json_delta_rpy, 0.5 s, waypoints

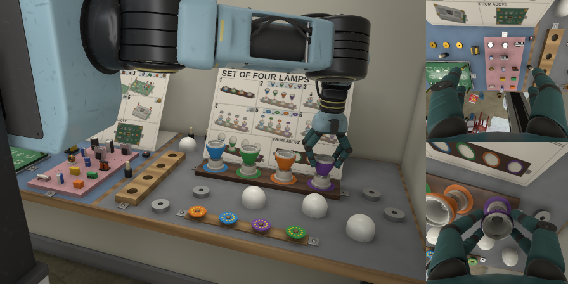R 513 -473 90, 0 1 -100, 26 -96 -1, 42, tips 19 -29 131, 19 30 131, -19 31 131, -19 -30 131. L 461 216 248, 0 0 -100, 0 -100 0, 112, tips 19 66 131, 19 -66 131, -19 -66 131, -19 66 131. Base. Camera -360 -466 469, 88 30 -38, 33 -94 1

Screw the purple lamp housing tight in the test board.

{"right": {"position": {"x": -0.3, "y": 0.0, "z": -0.4}, "rotation": {"roll": 0.0, "pitch": 0.1, "yaw": -6.1}, "grip": 0.18, "thumb": {"thumb_x": -0.8, "thumb_y": 11.2, "thumb_z": -2.7}, "index": {"index_x": 0.0, "index_y": -15.8, "index_z": -3.6}, "middle": {"middle_x": 0.0, "middle_y": -17.3, "middle_z": -4.1}, "ring": {"ring_x": 0.0, "ring_y": 17.1, "ring_z": -4.3}}, "left": {"position": {"x": 0.0, "y": -0.1, "z": 0.0}}, "base": {"forward": 0.1, "left": -0.1, "turn_left": 0.0}}
